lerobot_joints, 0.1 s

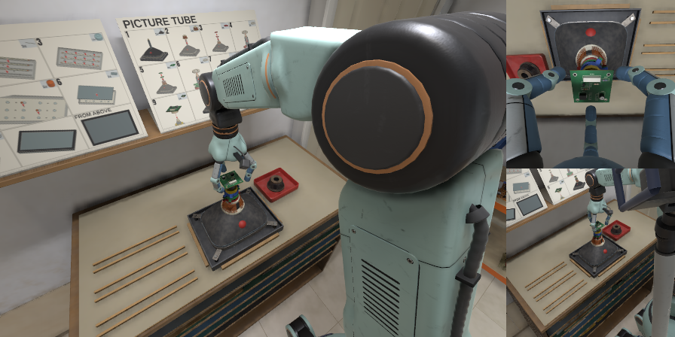R joints 1 6 96 0 67 -60, 438 -6 248, 0 0 -100, 52 86 0, 76, tips 0 -46 147, 41 23 147, -39 23 147. Torso joints 207. Base. Camera 47 165 662, 63 -40 -67, -54 -84 0
{"j1.pos": 0.9, "j2.pos": 6.2, "j3.pos": 96.5, "j4.pos": 0.3, "j5.pos": 67.2, "j6.pos": -59.8, "grip.pos": 54, "thumb_x.pos": 0.0, "thumb_y.pos": -46.2, "thumb_z.pos": 146.6, "index_x.pos": 40.6, "index_y.pos": 23.2, "index_z.pos": 146.7, "middle_x.pos": -38.7, "middle_y.pos": 23.0, "middle_z.pos": 146.5, "t1.pos": 206.6, "forward.pos": 0.0, "left.pos": 0.0, "turn_left.pos": 0.0}

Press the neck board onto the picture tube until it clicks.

{"j1.pos": 0.7, "j2.pos": 5.8, "j3.pos": 95.5, "j4.pos": 0.3, "j5.pos": 68.5, "j6.pos": -60.0, "grip.pos": 54, "thumb_x.pos": 0.0, "thumb_y.pos": -46.4, "thumb_z.pos": 146.7, "index_x.pos": 40.1, "index_y.pos": 22.7, "index_z.pos": 146.7, "middle_x.pos": -39.3, "middle_y.pos": 22.8, "middle_z.pos": 146.7, "t1.pos": 206.6, "forward.pos": 0.0, "left.pos": 0.0, "turn_left.pos": 0.0}
